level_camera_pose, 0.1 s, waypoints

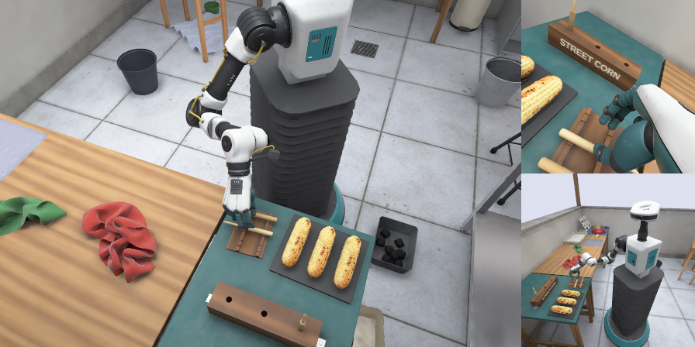R -23 903 538, 24 97 -11, -23 -5 -97, 25, tips 15 27 124, 24 66 125, 6 67 125, -10 40 66, -22 39 59. Base. Camera 989, 0 79 61, 100 0 0
R494726384524597489477495403025t500500500i500500500m500500500r500500500l500500500 B500500500

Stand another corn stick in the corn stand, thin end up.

R494728385527596491472499404025i500500501m500500499
